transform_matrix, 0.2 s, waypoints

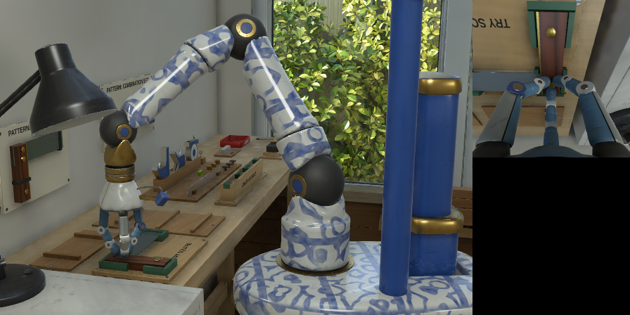R 454 -30 47, 1 0 -100, 75 66 1, 7, tips 0 -11 147, 11 5 147, -11 6 146. Camera 288 1260 533, -5 -97 -22, -100 6 -1
matrix: -0.657 0.754 0.008 0.454 0.754 0.657 0.002 -0.030 -0.004 0.007 -1.000 0.047; gripper: 0.007; thumb: 0.000 -0.011 0.147; index: 0.011 0.005 0.147; middle: -0.011 0.006 0.146

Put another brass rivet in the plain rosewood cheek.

matrix: -0.657 0.754 0.008 0.454 0.754 0.657 0.002 -0.030 -0.004 0.007 -1.000 0.045; gripper: 0.000; thumb: 0.000 -0.007 0.145; index: 0.006 0.003 0.145; middle: -0.006 0.002 0.143
